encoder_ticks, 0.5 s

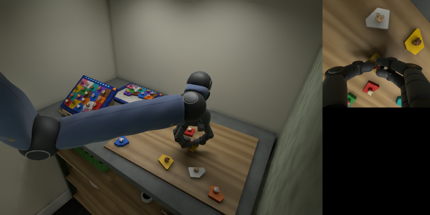R joints 21 -1 65 95 -56 -113 -116, 543 -670 45, 1 0 -100, -27 96 -1, 4, tips 0 -18 158, 15 9 160, -15 10 159. Torso joints 924. Base. Camera -20 -671 563, 82 18 -54, 23 -97 2
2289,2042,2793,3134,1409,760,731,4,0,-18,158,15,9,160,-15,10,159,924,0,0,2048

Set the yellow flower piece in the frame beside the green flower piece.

2302,2016,2730,3150,1433,736,656,0,0,-16,157,15,7,159,-15,8,158,924,0,0,2048
